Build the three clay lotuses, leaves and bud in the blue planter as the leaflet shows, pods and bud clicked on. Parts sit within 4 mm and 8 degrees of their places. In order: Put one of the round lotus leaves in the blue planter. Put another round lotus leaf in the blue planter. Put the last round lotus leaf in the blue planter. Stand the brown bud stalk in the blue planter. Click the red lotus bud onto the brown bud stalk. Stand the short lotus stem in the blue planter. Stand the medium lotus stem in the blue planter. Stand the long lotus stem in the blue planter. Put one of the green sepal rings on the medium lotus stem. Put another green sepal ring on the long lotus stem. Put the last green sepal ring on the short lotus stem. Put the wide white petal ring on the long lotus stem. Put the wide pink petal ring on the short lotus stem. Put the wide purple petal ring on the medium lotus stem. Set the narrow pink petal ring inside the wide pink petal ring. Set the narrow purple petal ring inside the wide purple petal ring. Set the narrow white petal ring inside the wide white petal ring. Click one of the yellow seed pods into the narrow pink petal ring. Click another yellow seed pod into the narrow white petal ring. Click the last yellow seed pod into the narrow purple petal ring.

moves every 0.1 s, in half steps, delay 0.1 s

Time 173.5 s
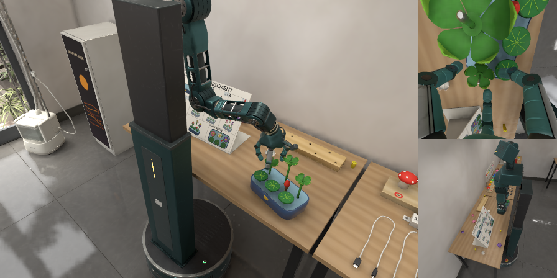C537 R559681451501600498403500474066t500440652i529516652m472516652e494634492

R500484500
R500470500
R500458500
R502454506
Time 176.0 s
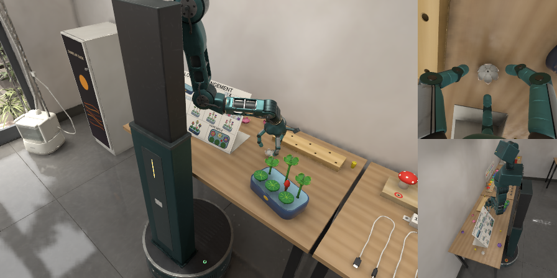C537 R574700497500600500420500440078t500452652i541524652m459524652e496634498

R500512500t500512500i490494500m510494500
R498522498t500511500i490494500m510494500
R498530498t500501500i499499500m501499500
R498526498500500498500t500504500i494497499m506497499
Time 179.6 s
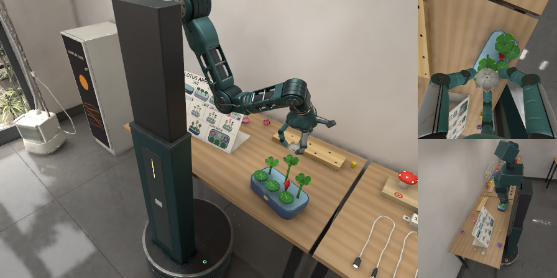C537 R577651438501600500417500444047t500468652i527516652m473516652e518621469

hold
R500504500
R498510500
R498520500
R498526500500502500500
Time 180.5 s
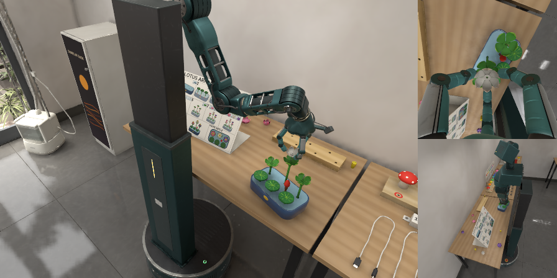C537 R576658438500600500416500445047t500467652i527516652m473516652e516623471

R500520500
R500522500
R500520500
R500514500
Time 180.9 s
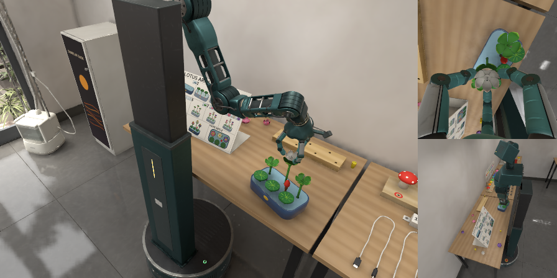C537 R577662438500600500416500445047t500468652i527516652m473516652e515624471

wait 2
R500500500
hold
Rt500505499i493495498m507495498
Rt500502499i498498499m502498499
R500498500t500499500i501500500m499500500
Rt500499500i501501500m499501500
R500498500t500498500i501501500m499501500
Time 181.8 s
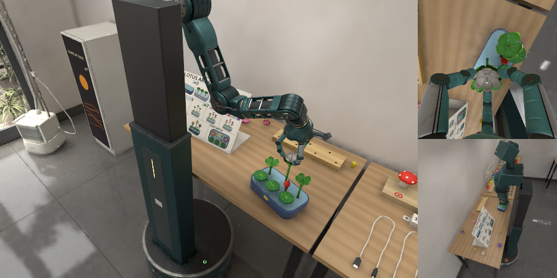C537 R576663438500600500416500445049t500466652i528516652m472516652e515624472

R500492502t500498500i502501500m498501500
R500484502t500494500i506503500m494503500
R500470502t500489500i510506500m490506500
R498458506500498500500t500490500i510506500m490506500
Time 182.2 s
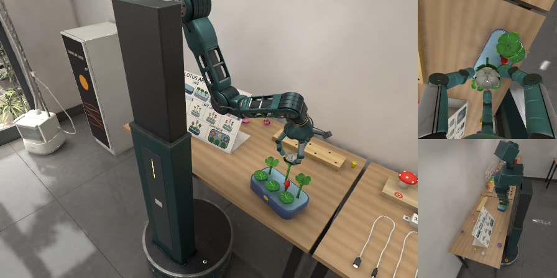C537 R576660438500600500416500445058t500462652i532518652m468518652e516623471

R498460520500492502500t500493500
R497472538500484502500i504502500
R497490560498476500500m498501500
R495506583498468500500
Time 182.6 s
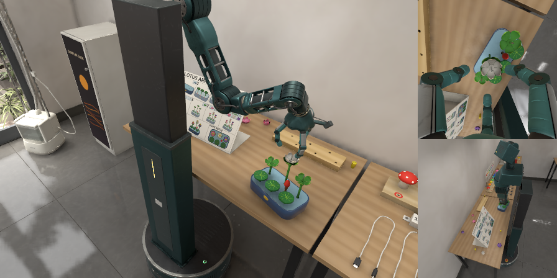C537 R576653444500600499421500438076t500453652i540523652m460523652e516624474

R492520597500462500500
R491528605502458500500
R491532607502456502500
R493534605502456502500
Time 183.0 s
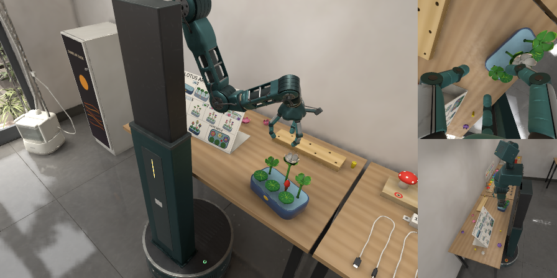C537 R574658465501600499442499418077t500453652i541523652m459524652e513628484

R492536603502456500500
R490538603502456500500
R491538605502456500500
R489538605502454500500
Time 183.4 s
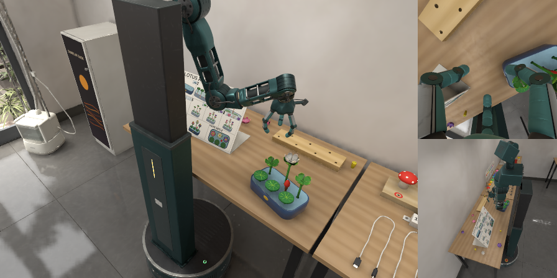C537 R573666488500600499472499404077t500453652i541523652m459524652e509631492

R488538603502450500500
R486540601502448500500
R488538603500446500500
R486536603500444502500
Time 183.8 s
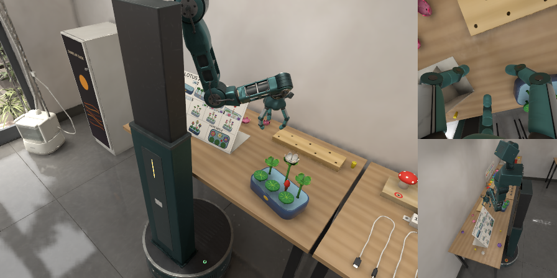C537 R570674510500600499509499400077t500453652i541523652m459524652e508631499

R486534603500442504500
R487536605500444504500
R484536604498446502500
R482538602498448500500
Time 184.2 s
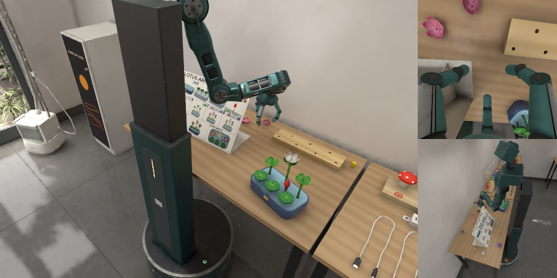C537 R567682533499600498550499413077t500453652i541523652m459524652e513630507

R478540602498448500500
R476540596498444498500
R471534583500438496500
R468530569502434498500
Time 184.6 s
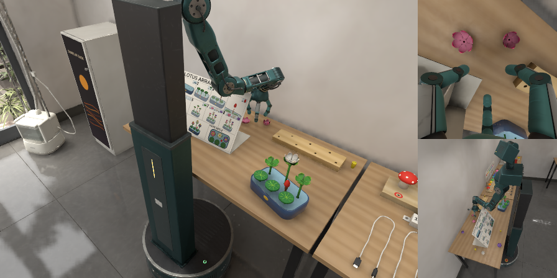C537 R562690554501600495580496441077t500453652i541523652m459524652e517626518

R464524553504434502500
R465520541504438504500
R468520529504448504500
R474520520504458506500
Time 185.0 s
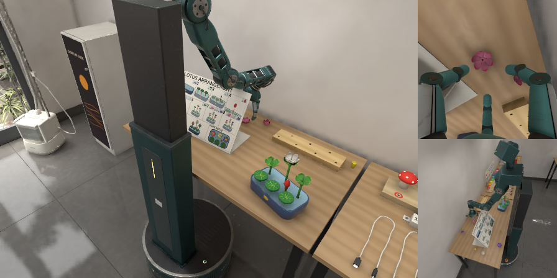C537 R555696565502600498599497484077t500453652i541523652m459524652e519623526

R483518511504472506500
R493516507502486502500
R496510500
hold
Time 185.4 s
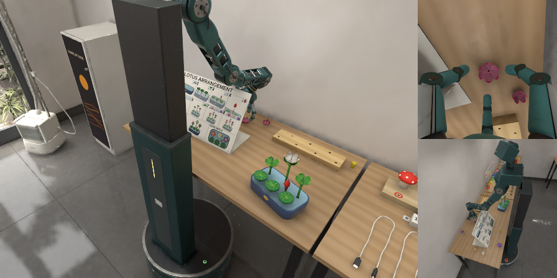C537 R551700567500600500600500502077t500453652i541523652m459524652e520622528

R500500500
hold
hold
R502506500t500502500i498499500m502499500
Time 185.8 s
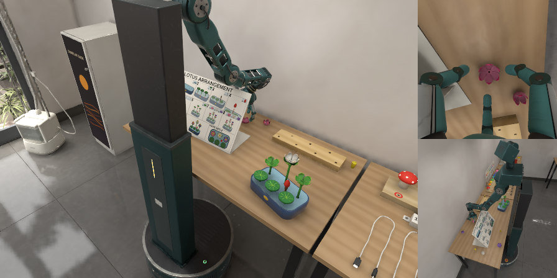C537 R551700567500600500600500502077t500453652i541523652m459524652e520622528

R502512500t500508500i493496500m507496500
R504522502t500512500i490494500m510494500
R508528501t500512500i490494500m510494500
R506524500500502502500t500501500i498499500m502499500
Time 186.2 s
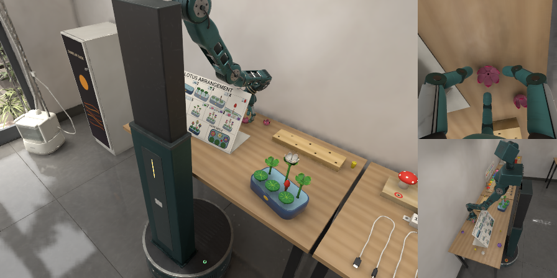C537 R552704567500600500600500501057t500464652i532519653m468519652e522620530

R502516502t500504499i493496498m507496498
R500508500t500503500i497498500m503498500
R500502500t500503499i496498499m504498499
Rt500505499i494497498m506497498
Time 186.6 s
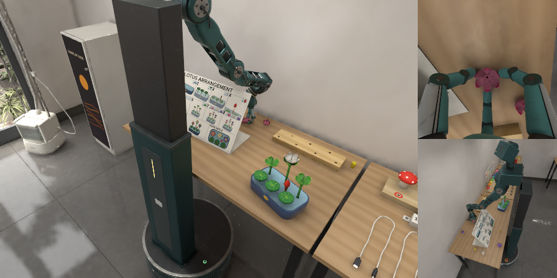C537 R552706567499600500600501501050t500466652i529517652m471517652e525618531

Rt500507498i490494497m510494497
Rm509495497
Rt500508498m509495497
R500494500i491495497
R500484500
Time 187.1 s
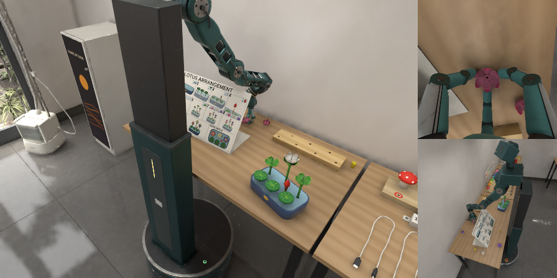C537 R552706567499600500600501501047t500468652i527516652m472516651e524618531

R502474496500496498500
R507468491500492498500
R515476487500486498500
R523486484500480498500
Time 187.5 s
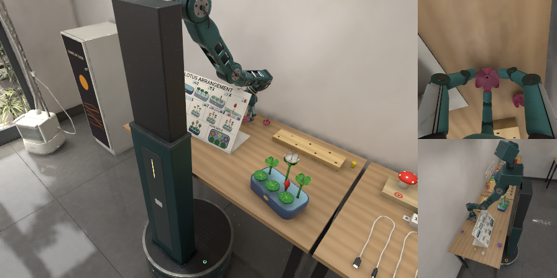C537 R554701566500600500600500505047t500468652i527516652m472516651e522620529

R530496477500472498500
R536502473500466498500
R536506469500462498500
R532504469500462498500
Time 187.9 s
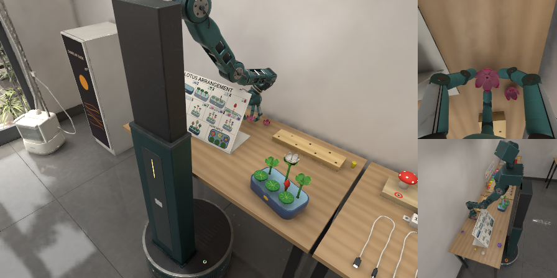C537 R560700561502600501596498527047t500468652i527516652m472516651e527617530

R529502467500462500500
R531498467500462500500
R529498465500462500500
R529496463500462498500
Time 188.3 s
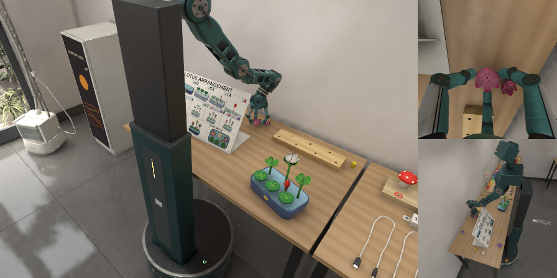C537 R567701554501600502585498553047t500468652i527516652m472516651e531615529

R527494462500462498500
R527492460500462500500
R526488456498462500500
R524486454498462500500
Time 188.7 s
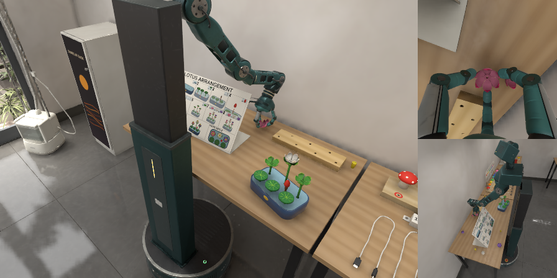C537 R573699545501600503566497575047t500468652i527516652m472516651e531616526

R522486448500462500500
R519484442500462500500
R514478429498462500500
R509472419498462500500
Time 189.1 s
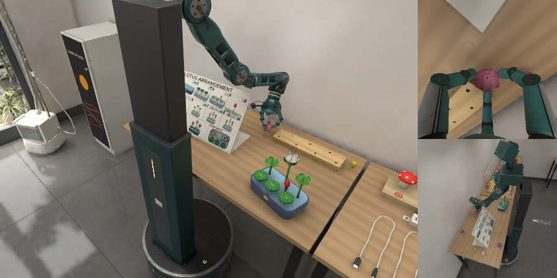C537 R578696533500600503543497590047t500468652i527516652m472516651e527621519

R502464407498466500500
R494460400496472500500
R488458399496480500500
R484458399498484500500
